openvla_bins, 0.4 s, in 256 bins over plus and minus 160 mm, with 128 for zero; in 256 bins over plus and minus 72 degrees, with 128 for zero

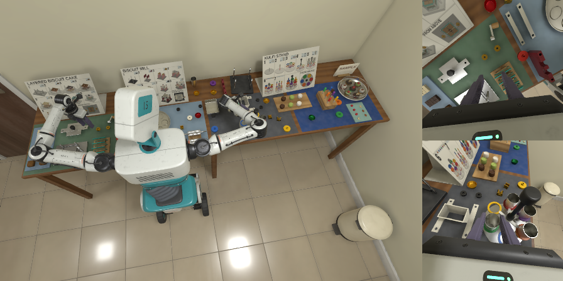R 256 -193 1528, 66 19 73, 24 86 -44, 40. L -791 -100 1424, 2 45 89, 96 24 -14, 52. Base. Camera 2175, -2 -45 -89

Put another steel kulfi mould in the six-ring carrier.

128 130 133 128 128 128 60 128 128 128 128 128 128 104 128 128 128
